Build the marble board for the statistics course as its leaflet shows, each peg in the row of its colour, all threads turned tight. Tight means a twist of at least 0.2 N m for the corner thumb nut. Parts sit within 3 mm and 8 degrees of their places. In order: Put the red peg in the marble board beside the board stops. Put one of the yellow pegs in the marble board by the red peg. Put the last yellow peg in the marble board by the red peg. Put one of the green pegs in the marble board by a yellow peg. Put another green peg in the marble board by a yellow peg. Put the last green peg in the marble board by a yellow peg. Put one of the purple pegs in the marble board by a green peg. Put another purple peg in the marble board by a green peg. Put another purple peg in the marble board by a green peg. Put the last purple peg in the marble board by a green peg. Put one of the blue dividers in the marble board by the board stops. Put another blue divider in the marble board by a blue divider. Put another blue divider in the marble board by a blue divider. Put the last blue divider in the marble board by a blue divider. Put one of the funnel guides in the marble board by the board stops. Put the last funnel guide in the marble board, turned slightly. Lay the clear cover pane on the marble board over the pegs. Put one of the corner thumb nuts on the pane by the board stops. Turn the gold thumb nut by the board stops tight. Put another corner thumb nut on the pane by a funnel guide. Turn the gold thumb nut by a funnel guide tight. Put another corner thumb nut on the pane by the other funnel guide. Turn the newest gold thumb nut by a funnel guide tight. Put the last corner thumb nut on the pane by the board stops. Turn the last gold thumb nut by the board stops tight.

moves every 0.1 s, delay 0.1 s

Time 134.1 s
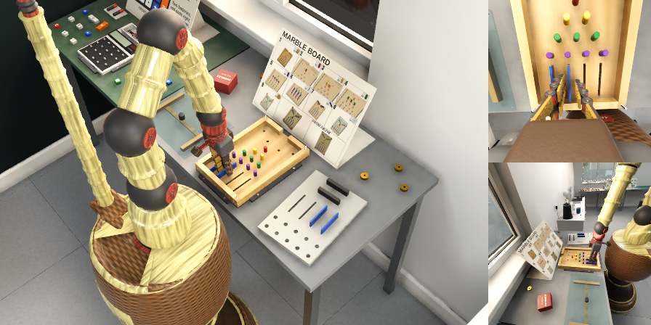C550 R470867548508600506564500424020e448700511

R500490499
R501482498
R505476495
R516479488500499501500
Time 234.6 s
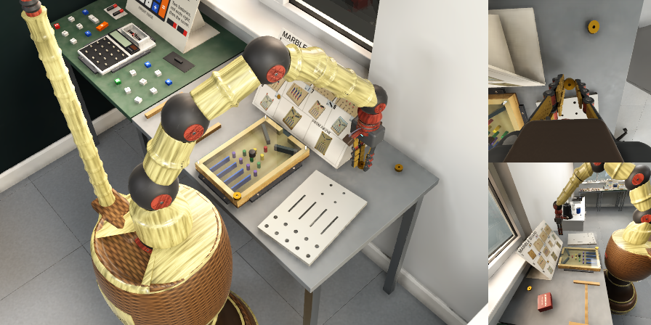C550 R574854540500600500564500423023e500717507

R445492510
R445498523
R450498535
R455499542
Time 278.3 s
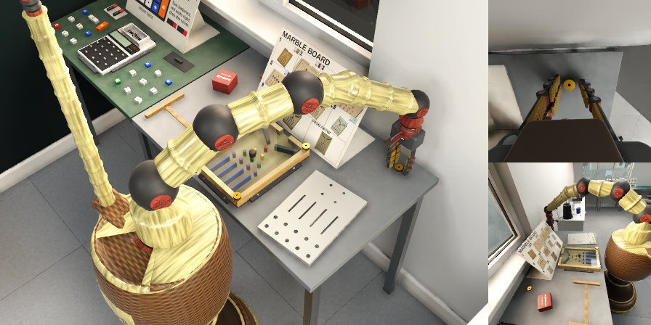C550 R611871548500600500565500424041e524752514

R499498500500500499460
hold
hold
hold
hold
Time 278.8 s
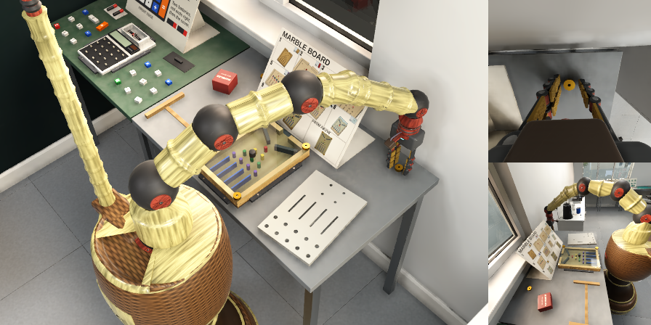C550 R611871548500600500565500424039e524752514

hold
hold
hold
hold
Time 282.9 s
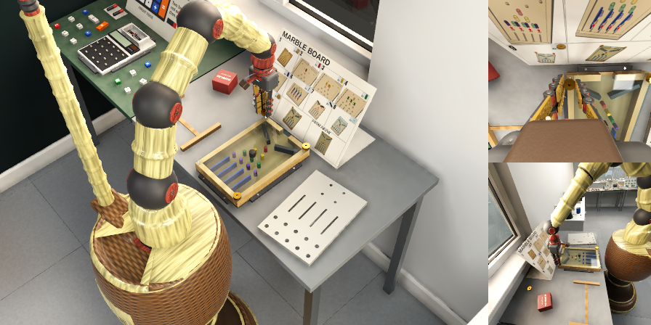C550 R504857604500600500565500424022e465715538

hold
R501498498
hold
R501498498
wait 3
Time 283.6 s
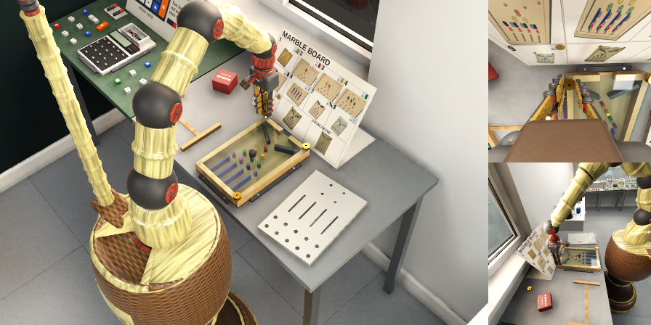C550 R505857604500600500565500424022e466715538

R500499500501501500500
R500500500
R501502499500501500500
R501503499
R500504499
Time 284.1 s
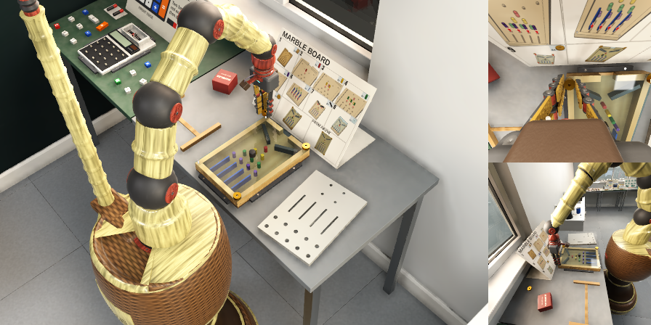C550 R505858604500600500564500423022e466716538

R499504499
R499504499
hold
hold
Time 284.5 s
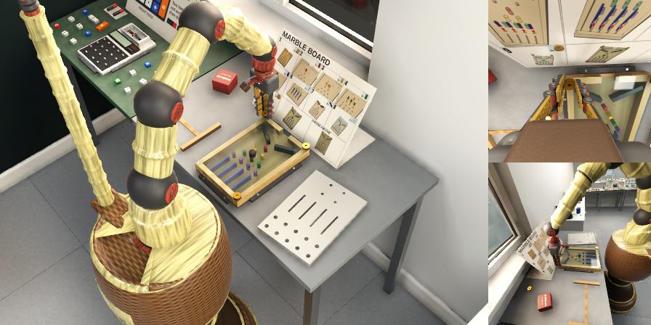C550 R505860604500600500564500423022e466717539

R500498499
hold
hold
hold
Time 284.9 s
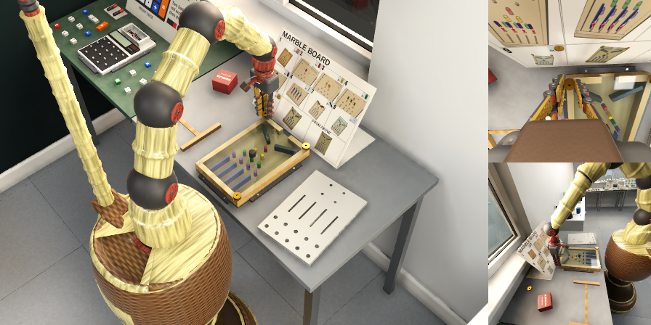C550 R505860604500600500564500423022e466717539

R500500499500500500510
R500501499
R500501499501499500500
hold
R499501499500499500500
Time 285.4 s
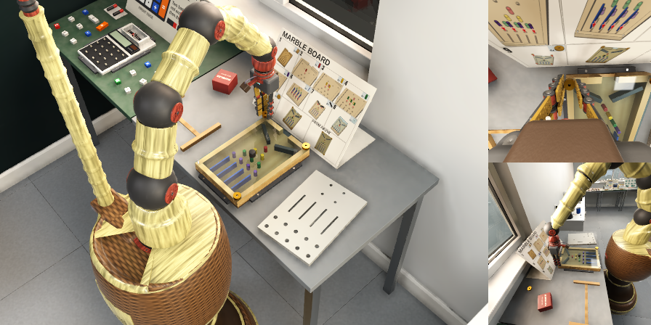C550 R505860604500600501565500424025e466717539

R499499499500495500500
R500497498500477500500
R500496498500457500500
R500497498500448500500
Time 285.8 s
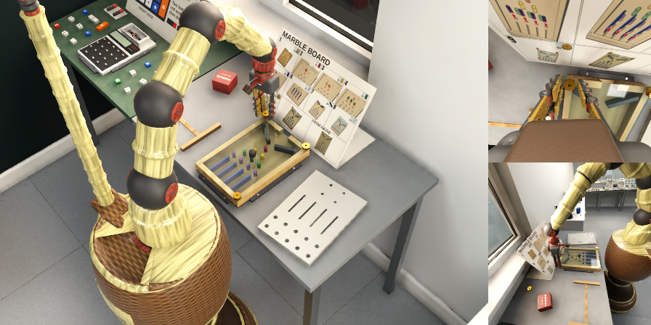C550 R505861604500600500581500442033e466717539

R500497499500447499500
R500497499500447499500
R500497499500446500500
R500498498500446500500
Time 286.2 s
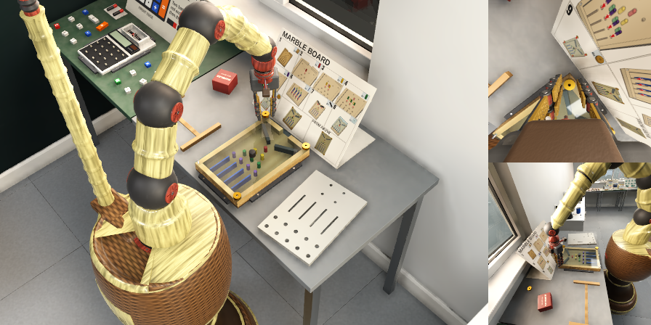C550 R505860604500600500596500529033e466717539

R500498498500447499500
R500498499500447499500
R500498499500447500500
R500498499500447500500
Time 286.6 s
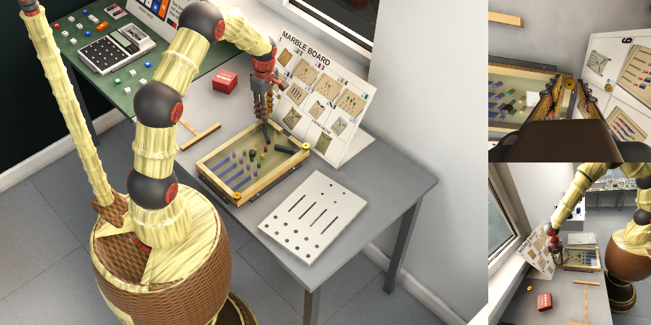C550 R505860604500600500554500584033e466717539

R500498499500447500500
R500498499500446499500
R500499498500446499500
R499499498500447500500
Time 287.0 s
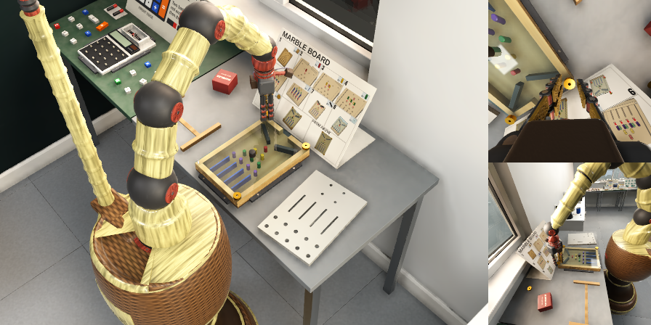C550 R505860604501600500466500594033e466717539

R499498499500451500500
R500498499500469500500
hold
hold
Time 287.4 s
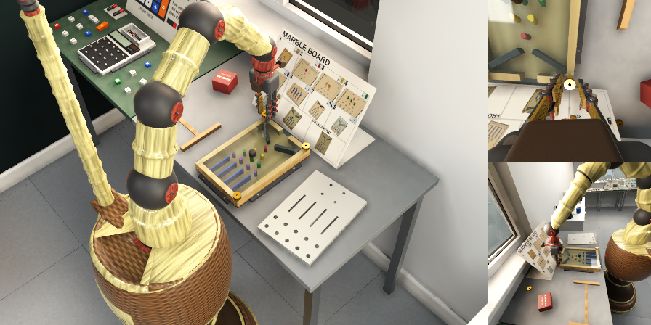C550 R505860604500600500427500568033e466717539

R500498499
R500498499501500500486
hold
hold
R500498499500501500500
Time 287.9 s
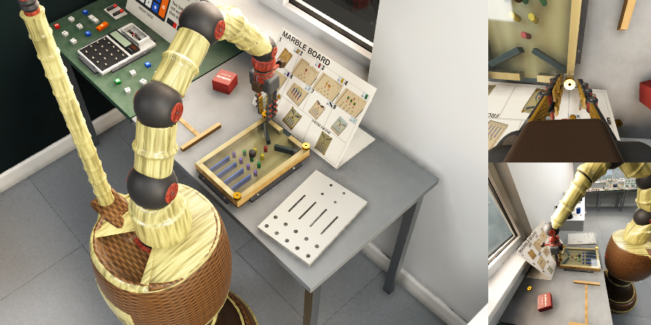C550 R505860604500600501427500568033e466717539

hold
R500498499500501500500
R500498499500505500500
R500498499500526500493
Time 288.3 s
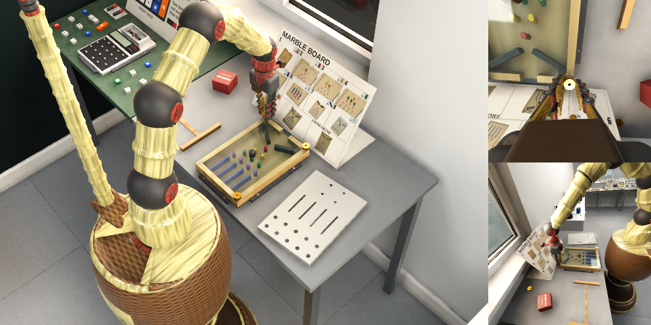C550 R505860604500600500428500570023e466717539

R500498499500548500504
R500498499500557501500
R500498499500558501500
R500498499500559500500
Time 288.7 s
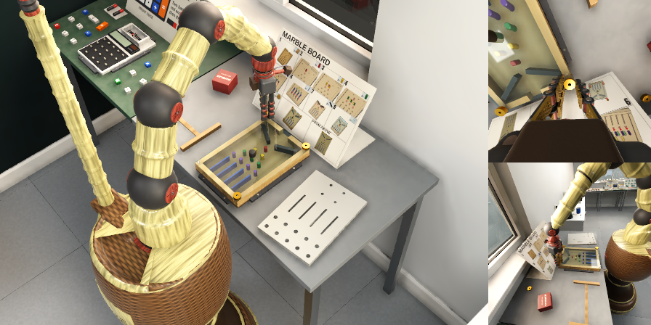C550 R505860604500600500479500598023e466717539

R500498499501559500500
R500498499501559501500
R500498499501559501500
R500498499501559500500
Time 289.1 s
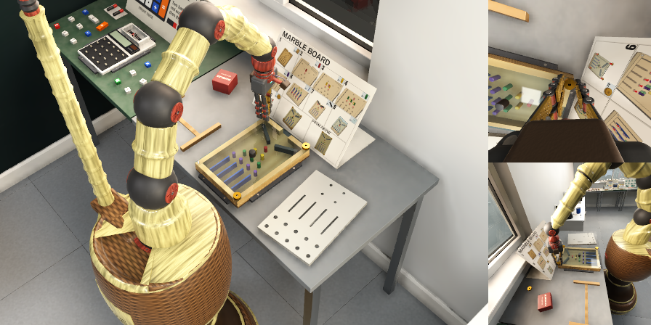C550 R505860604500600500563500578023e466717539

R500498499501559500500
R500498499501559501500
R500498499501559501500
R500498499501559500500
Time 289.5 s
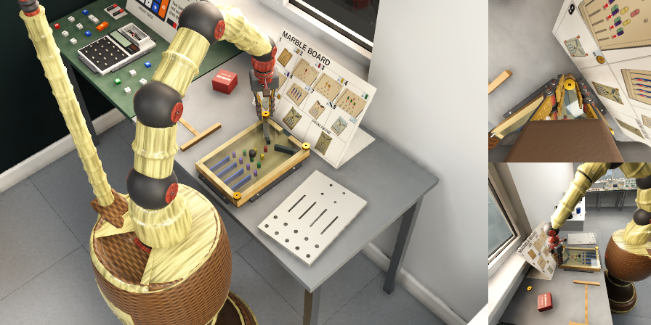C550 R505860604500600500600500499023e466717539

R500498499501559501500
R500498499501559501500
R500498499501559501500
R500499499501559501500
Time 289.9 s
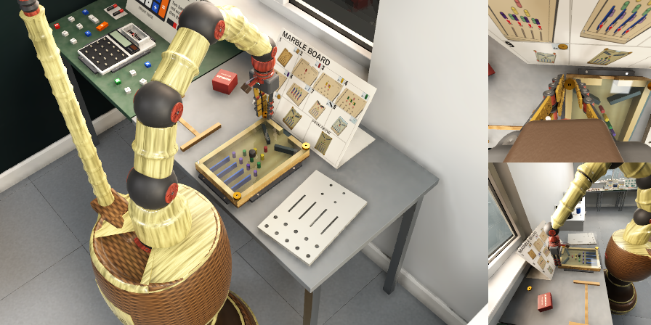C550 R505860604500600500553500415023e466717539

R500499499501559501500
R500499499501559500500
R500499499501559500500
R500499499501559500500
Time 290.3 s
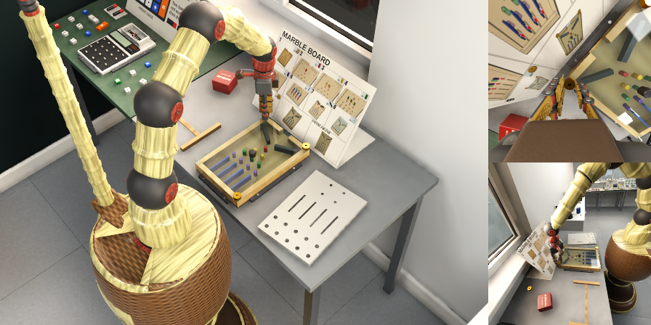C550 R505860604500600500477500403023e466717539

R500499499501559500500
R500499499501559501500
R500499499501559501500
R500499498501559500500
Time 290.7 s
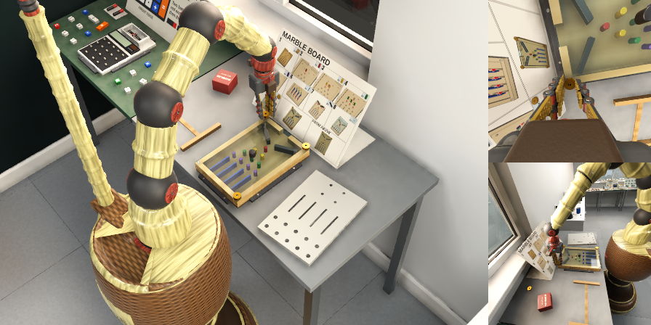C550 R505860604500600500410500457023e466717539

R500499499500555500500
R500499499500535500500
hold
hold
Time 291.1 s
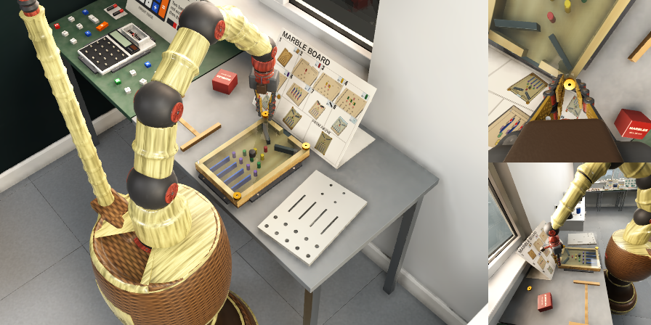C550 R505860604500600500404500529023e466717539

hold
R500499499500500500510
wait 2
R500499499500499500500
hold
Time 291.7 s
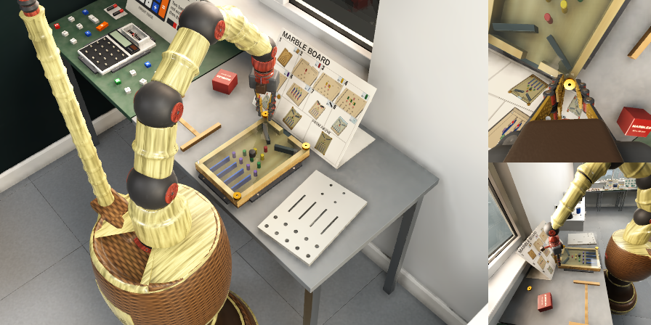C550 R505860604500600500405500530023e466717539

R500498498500494500500
R500497498501474500500
R500497498501453500500
R500498499500443500500
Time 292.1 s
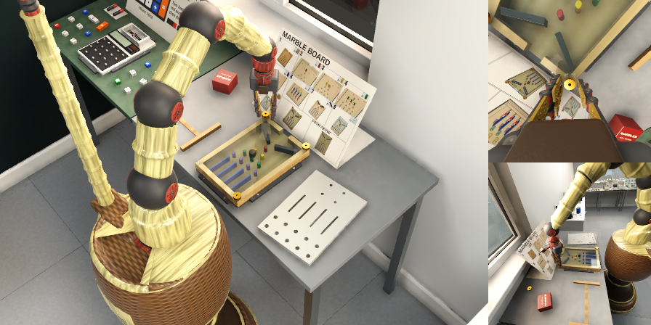C550 R505860604500600501400500493033e466717539

R500499499500441499500
R500499499500441499500
R500498498500441499500
R500498499500441500500
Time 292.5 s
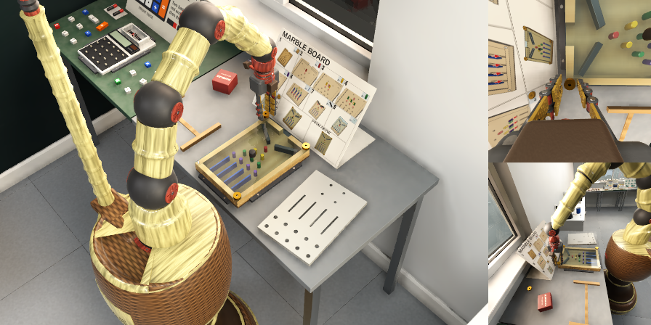C550 R505861604500600500435501424033e466717539

R500498499500441500500
R500498499500441499500
R500498498500441499500
R500498498500441500500
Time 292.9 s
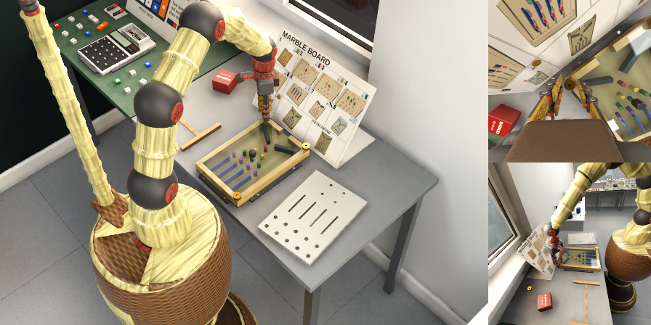C550 R505860604500600501529500404033e466717539

R500498499500441500500
R500498499500441499500
R500499499500441499500
R500499499500441499500
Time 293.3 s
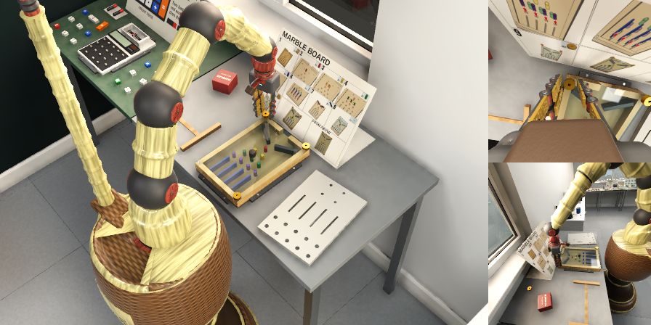C550 R505860604500600501593500463033e466717539

R500498499500441499500
R500498499500441499500
R500498499500441500500
R500498499500441500500
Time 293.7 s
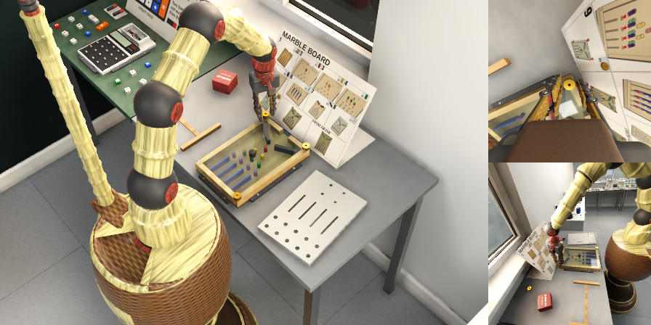C550 R505860604500600500587500550033e466717539

R500498499500441499500
R500498498500441499500
R499498498500442499500
R500498499500442499500
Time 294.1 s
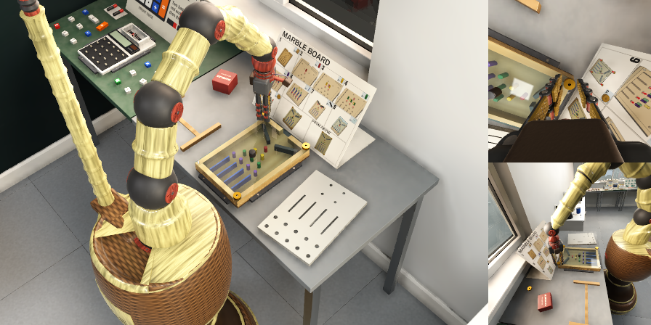C550 R505860604500600500526500597033e466717539

R500499499500441500500
R500499499500441500500
R500498499500445500500
R500498498500466500500
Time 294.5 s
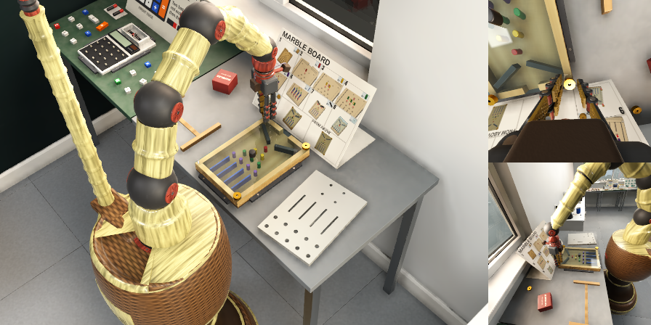C550 R505861604500600500442500581033e466717539

R500498498500488500500
hold
hold
R500498499501501500485
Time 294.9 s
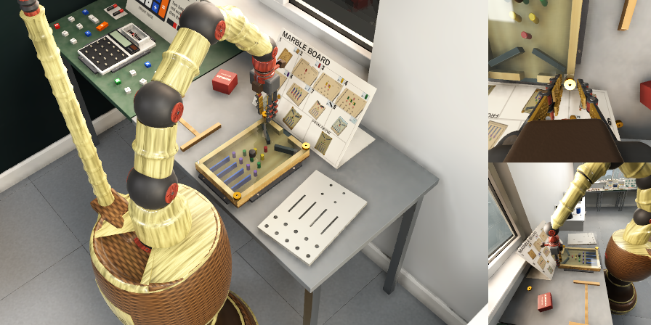C550 R505860604500600500426500568033e467717539

hold
hold
hold
R500498499500501500500
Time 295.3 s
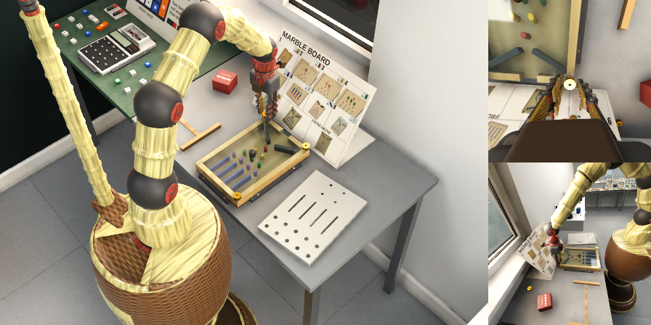C550 R505860604500600501427499568032e466717539

R500498499500506500500
R500499498500526500500
R500499498500547500500
R500499498500557500493
